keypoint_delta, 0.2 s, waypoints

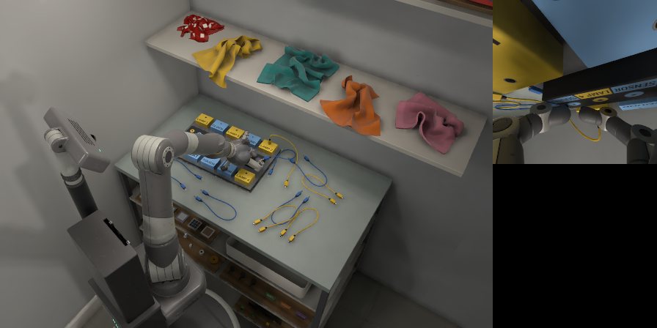R 54 1332 1238, 63 67 40, -48 -8 88, 10, tips 0 -18 157, 30 129 153, 0 15 159, -30 123 158. Base. Camera 1381, 0 74 67, 100 0 0

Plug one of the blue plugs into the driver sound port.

R509486502490516488480515504t500496502i500495504m500505501r500502498 B500500500
